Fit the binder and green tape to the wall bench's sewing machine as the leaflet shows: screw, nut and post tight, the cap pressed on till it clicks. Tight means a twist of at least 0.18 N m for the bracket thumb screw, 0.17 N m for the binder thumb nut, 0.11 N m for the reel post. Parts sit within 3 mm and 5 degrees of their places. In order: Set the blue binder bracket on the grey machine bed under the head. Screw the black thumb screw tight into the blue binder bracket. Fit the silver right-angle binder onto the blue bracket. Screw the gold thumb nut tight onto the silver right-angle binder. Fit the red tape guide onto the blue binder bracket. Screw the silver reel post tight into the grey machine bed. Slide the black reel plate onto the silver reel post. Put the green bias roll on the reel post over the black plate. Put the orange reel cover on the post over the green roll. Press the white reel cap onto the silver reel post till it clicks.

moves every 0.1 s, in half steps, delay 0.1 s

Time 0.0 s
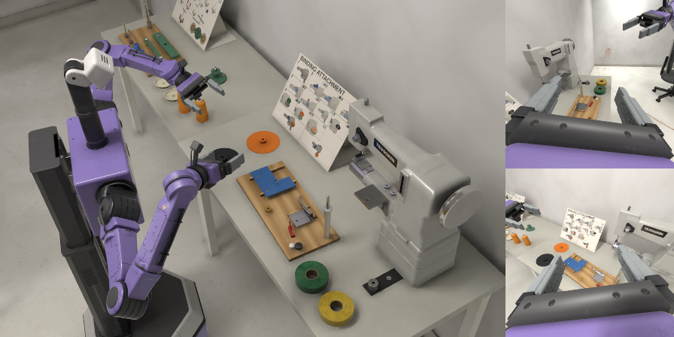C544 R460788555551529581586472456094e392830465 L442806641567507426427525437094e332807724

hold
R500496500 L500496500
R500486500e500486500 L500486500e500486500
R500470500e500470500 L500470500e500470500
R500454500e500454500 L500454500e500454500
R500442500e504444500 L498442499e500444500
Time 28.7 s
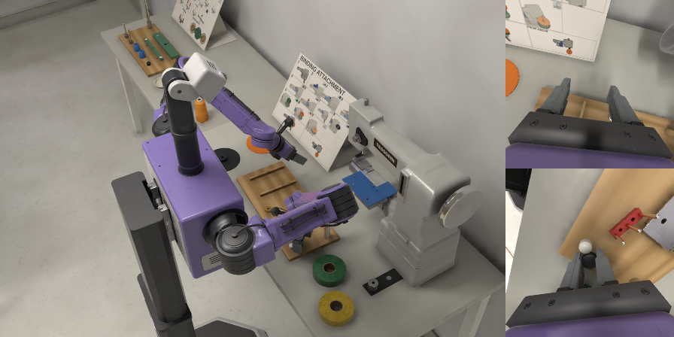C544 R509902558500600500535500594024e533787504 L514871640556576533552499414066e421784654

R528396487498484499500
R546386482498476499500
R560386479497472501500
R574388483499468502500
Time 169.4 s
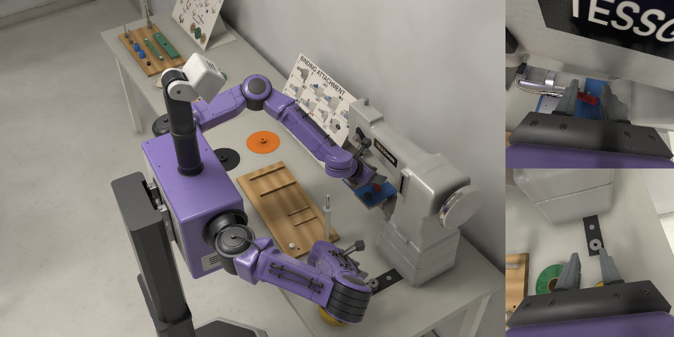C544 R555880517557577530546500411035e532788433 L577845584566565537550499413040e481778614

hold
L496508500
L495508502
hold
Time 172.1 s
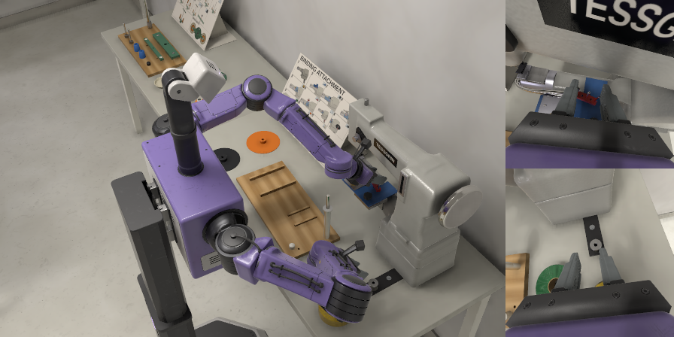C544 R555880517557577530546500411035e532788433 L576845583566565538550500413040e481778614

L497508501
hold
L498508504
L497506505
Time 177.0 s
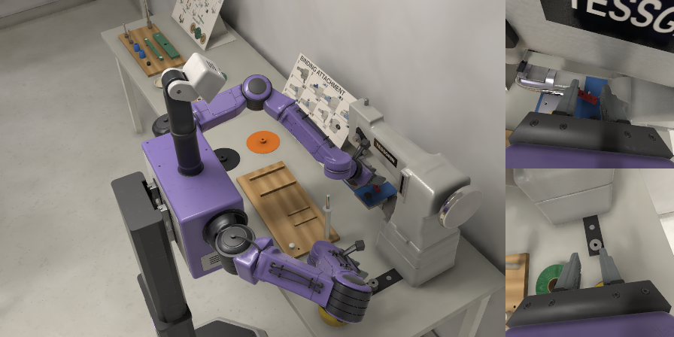C544 R555880517557577530546500411035e532788433 L576845583566565538550500413039e481778614

L498508508
L499508511
L499508511
L500508513
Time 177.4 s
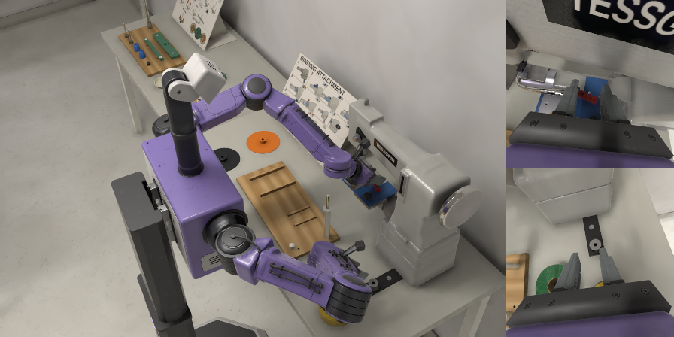C544 R555880516557577530546500411035e532788433 L576845583566565537550499413039e481778615

L503508512
L503508512
L505508513
hold
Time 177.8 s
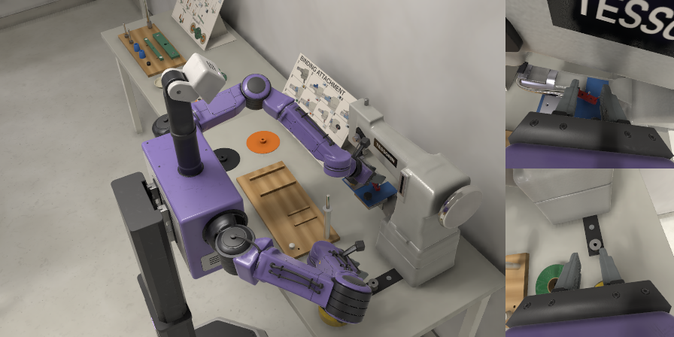C544 R555880516557577530546500411035e532788433 L576845584566566537550499413039e481778615

hold
L505508504
L504508502
L504508502
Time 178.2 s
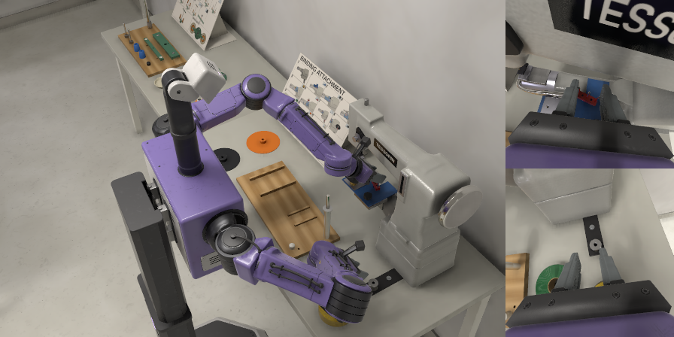C544 R555880517557577530546500411035e532788433 L576845585566566537550499413039e481778615

hold
hold
L501508503
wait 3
L502506501
L503508497
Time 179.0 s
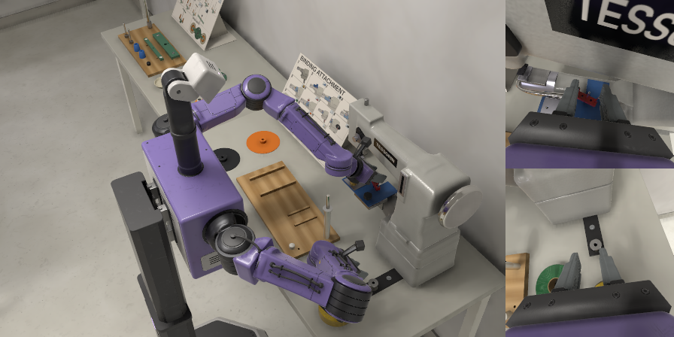C544 R555880517557577530546500411035e532788433 L577845585566566537550499413038e481778615

L506508496
L505508494
hold
L504508491
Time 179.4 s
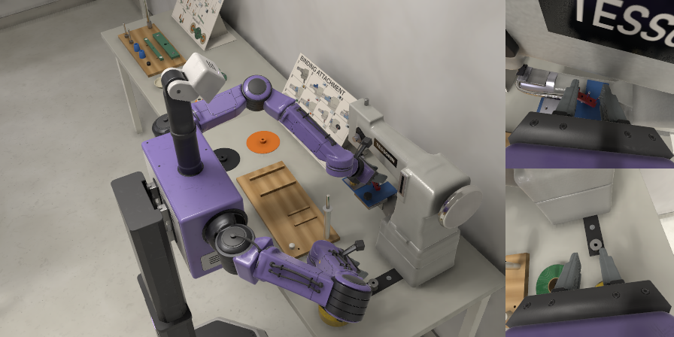C544 R555880517557577530546500411035e532788433 L577845585566565538550500413038e481778614

L502508492
L502508492
L501506498
hold
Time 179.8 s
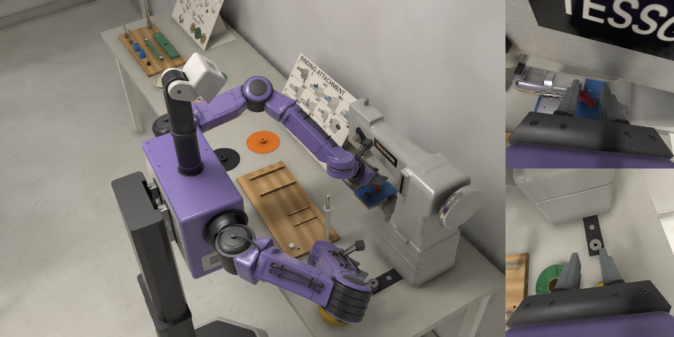C544 R556880517557577530546500411035e532788433 L578846583565566538550500413016e482779613

L500500500
hold
hold
L500500500
hold
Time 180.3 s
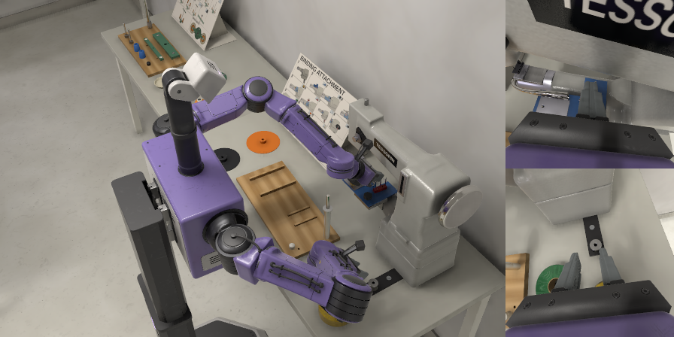C544 R556880517557577530546500411035e532788433 L578846583565566537550500413000e482779613

hold
L500492500501502498500
L501482498501504498500
L502478496502508496500
L503482493504512495500
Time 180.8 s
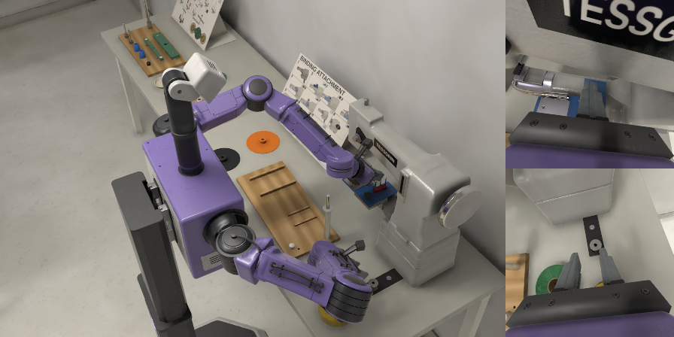C544 R556880517557577530546500411035e532788433 L578844583566565537549500413000e482778614

L504488491505514494500
L504492491505516494500
L503496495503512495500
hold
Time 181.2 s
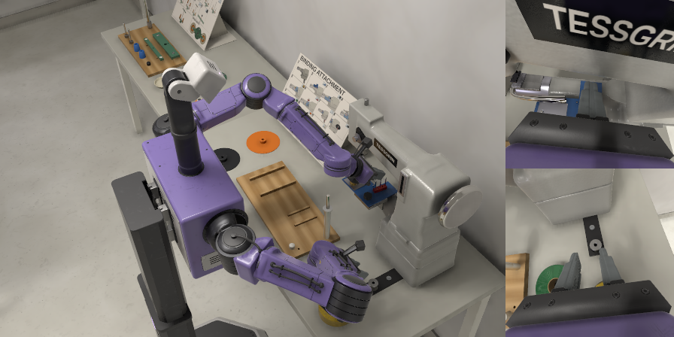C544 R556880517557577530546500411035e532788433 L578842582571562533542501409000e481777615

hold
hold
L501500498500500500540
hold
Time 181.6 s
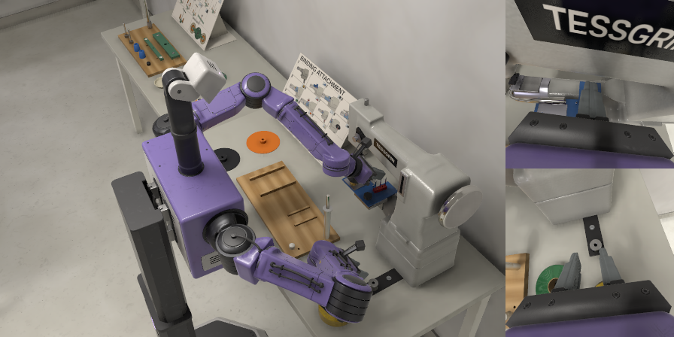C544 R556880517557577530546500411035e532788433 L578842582572561532540500408000e480777616

hold
hold
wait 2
L501512503
L501526503
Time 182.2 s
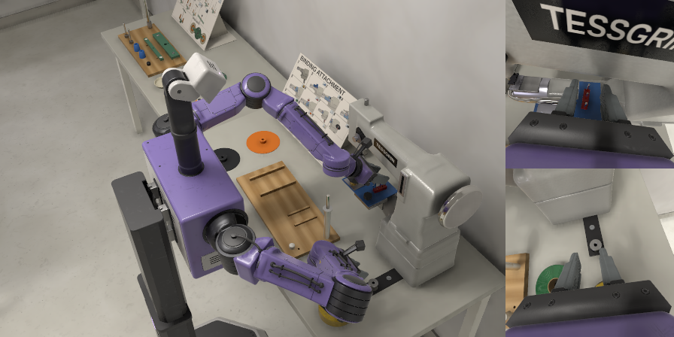C544 R556880517557577530546500411035e532788433 L579842582572561532540500408040e480777616

L503538503
L504540502
L504538502
L502534501
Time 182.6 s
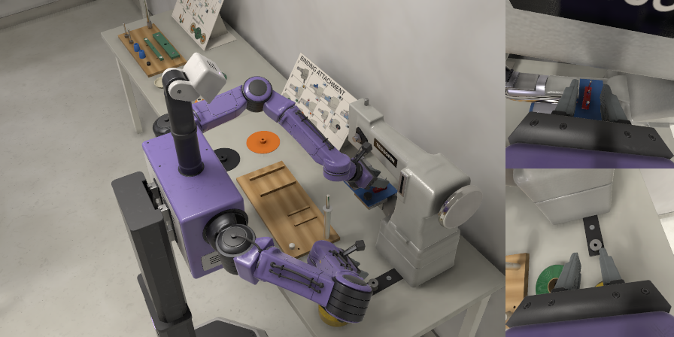C544 R556880517557577530546500411035e532788433 L579848582572562532540500408040e481780615

L500524500500502500500
hold
hold
hold
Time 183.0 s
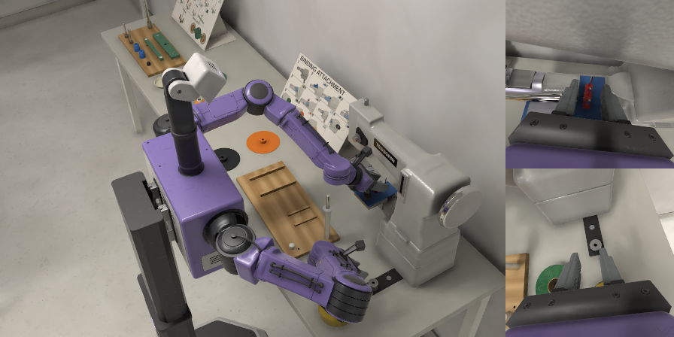C544 R556880517557577530546500411035e532788433 L579852582572562531539500408040e481783615

hold
L500500500500500500460
hold
hold
hold
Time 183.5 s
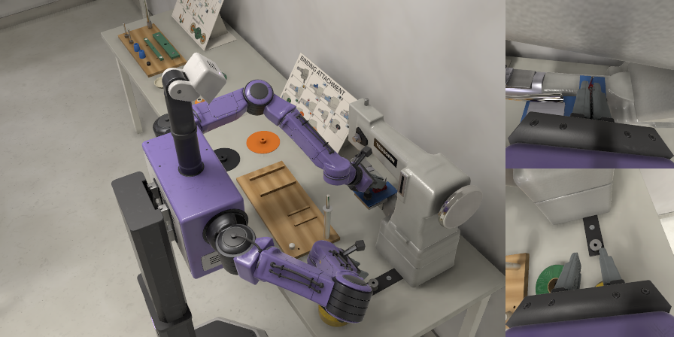C544 R556880517557577530546500411035e532788433 L579852582572562531539500408003e481783615

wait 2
L499478502
L497460501
L483446499500502500500
L461452493500506500500
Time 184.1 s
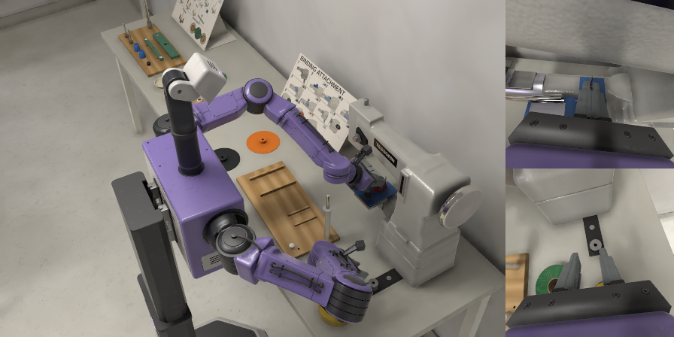C544 R556881517557577530546500411035e532788433 L579849582572562531539500408003e481782615

L428466489500512500500
L400480487500518500500
L382496489500524500500
L371510493499528502500
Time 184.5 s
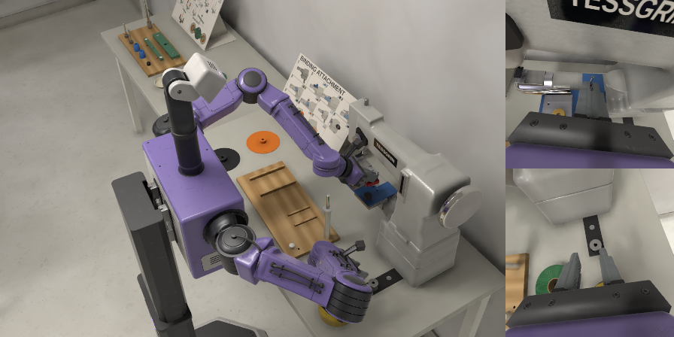C544 R556881517557577530546500411035e532788433 L570843581574561527534500406003e476775622

L369526497499530502500
L371536502499532502500
L376550506500530500500
L381562509500530500500
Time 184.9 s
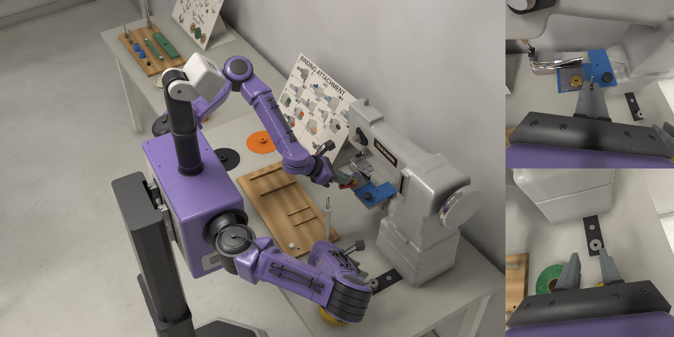C544 R556880517557577530546500411035e532788433 L549845580578562514518500402003e465773634

L386572509500528500500
L389578511499528502500
L392582510499528502500
L393584508500526500500
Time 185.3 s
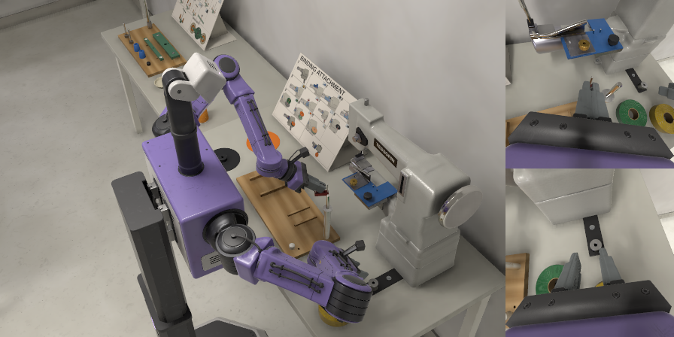C544 R556880517557577530546500411035e532788433 L529856582579561501501500400003e452778644

L396586507500526500500
L398588506500524500500
L401590505500524500500
L407592506498522499500
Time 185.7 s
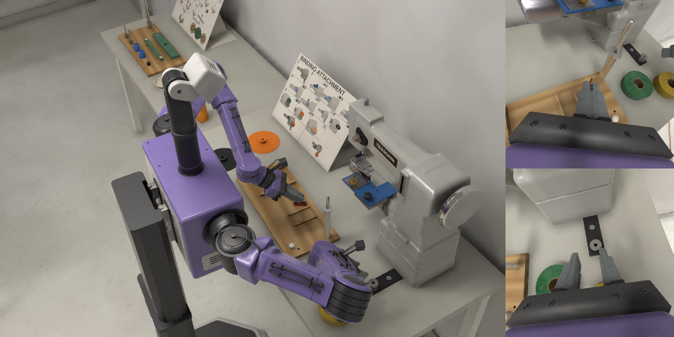C544 R556880517557577530546500411035e532788433 L512870583578562490486501401003e439788651

L421588505499518502500
L438580505499514502500
L462568502
L480556500
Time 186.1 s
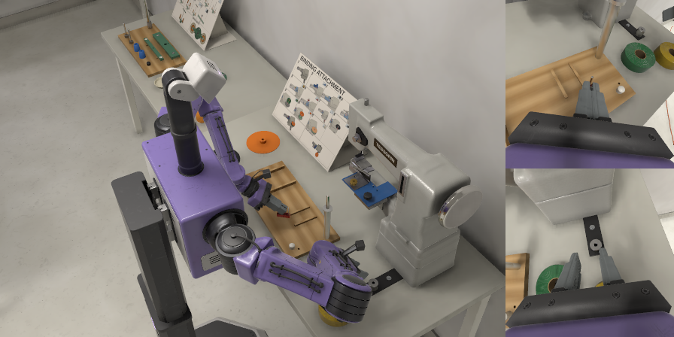C544 R555880517557577530546500411035e532788433 L498885584576562481475500403003e429796652

L494534499500502500500
hold
L500504500
hold
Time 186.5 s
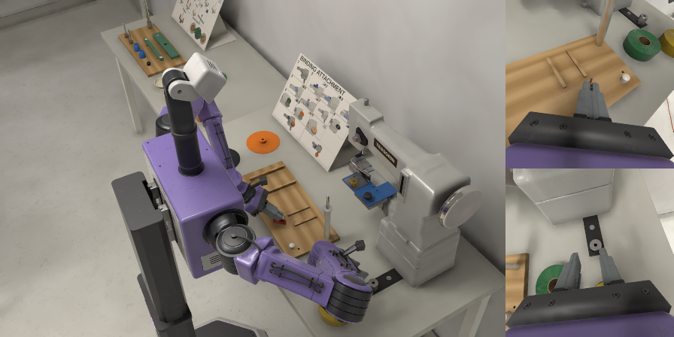C544 R556880517557577530546500411035e532788433 L496892584576562479474500404003e430800652

hold
hold
L502502501
L502506501
L502510501
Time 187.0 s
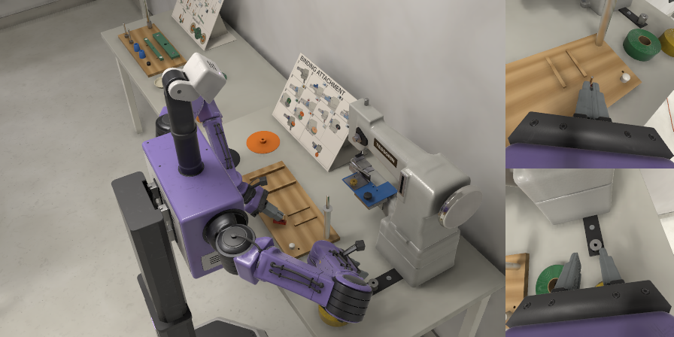C544 R556880517557577530546500411035e532788433 L496892584576562479474500404003e430801652

L500512500
L500514500
L499514502
L499512502
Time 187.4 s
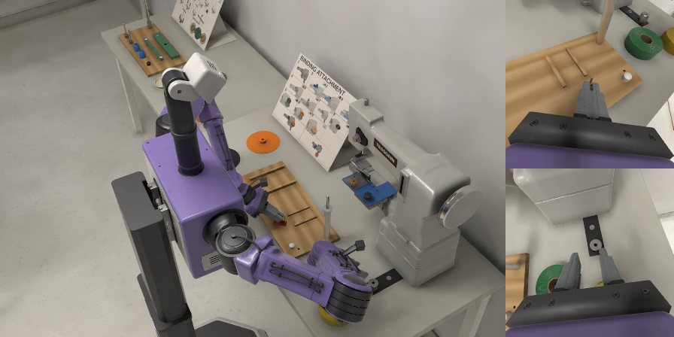C544 R556880517557577530546500411035e532788433 L496894584576562479473500404003e431802651

L500512500
L500512500
L500512500
hold
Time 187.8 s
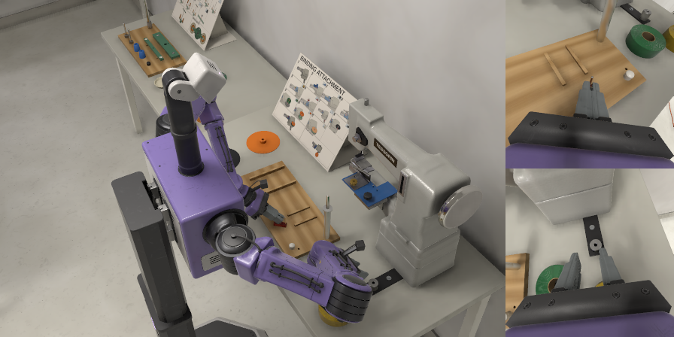C544 R556880517557577530546500411035e532788433 L496896584576562479474500404003e432803651

L500500500
hold
hold
hold
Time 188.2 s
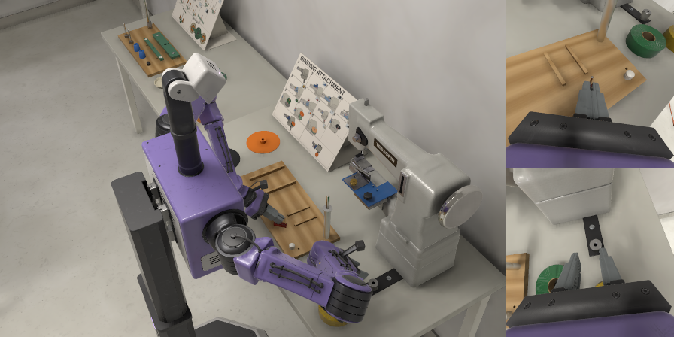C544 R556881517557577530546500411035e532788433 L496896584576562479474500404003e432803651

hold
hold
L500500500500500500527
hold
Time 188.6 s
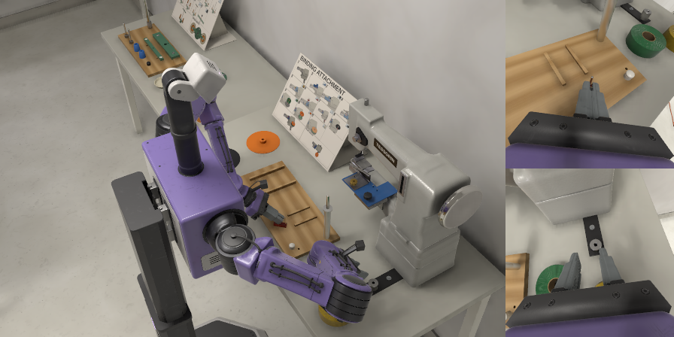C544 R556880517557577530546500411035e532788433 L496896584576562479474500404003e432803651

hold
hold
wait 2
R482502520500494500524 L500476500500500500528
R462502544499486502500 L499452502
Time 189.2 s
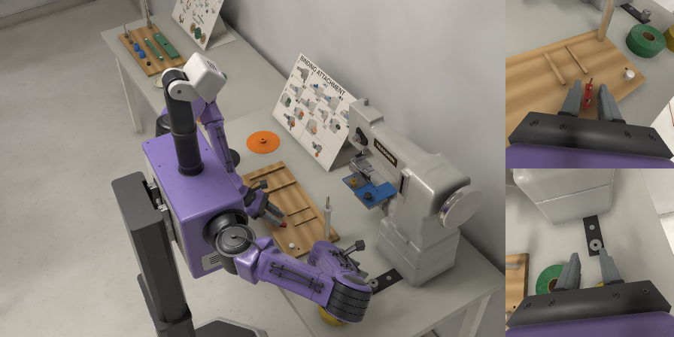C544 R556880517557577530546500411035e532788433 L496896584576562479474500404030e432803651

R437504574501476503500 L497434505499498502500
R420504593501468503500 L495434515497494507500
R407506605501464503500 L488452536490484517500
R403506609502462501500 L479472559482470529500
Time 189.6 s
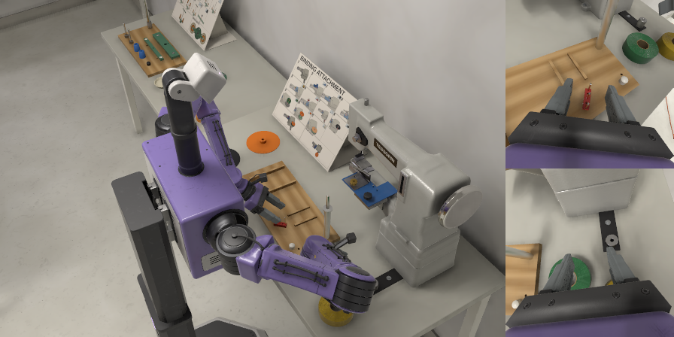C544 R547881527552577536556501417059e536789441 L496888585575563480475499403058e427797653

R402506611504462502500 L469496582476456542500
R402504611504462500500 L457510597476444548500
R402504611507462499500 L449516604476434551500
R402504611508462497500 L443520608481428551500
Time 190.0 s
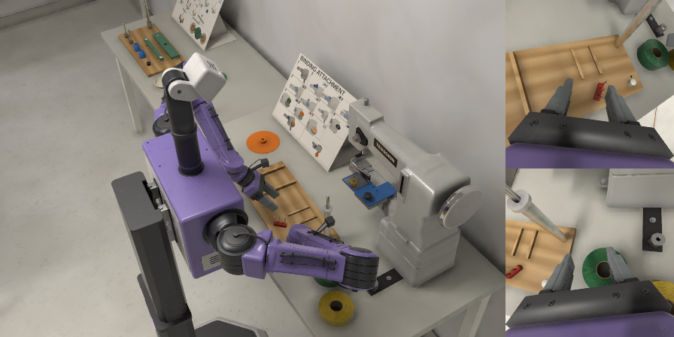C544 R532882545543577547572502431059e541792458 L491885597565575487497485401058e417788654

R402504611508462497500 L440520611488422550500
R402504611509462495500 L437520612494420546500e490458498
R403504609510464493500 L433518612500418542500e497466497
R407504607510464493500 L431518611505416537500
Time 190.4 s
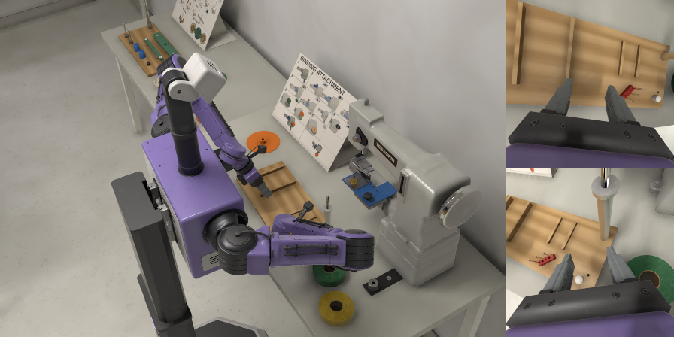C544 R515883564533574558585503448059e541797476 L482888615544590503542482411058e412781654

R415504597510468493500 L428516612511414534500
R428502584510472493500 L426514611515414529500
R443502566509480495500 L426510613520414523500
R458502549507484494500 L424508612527414519500
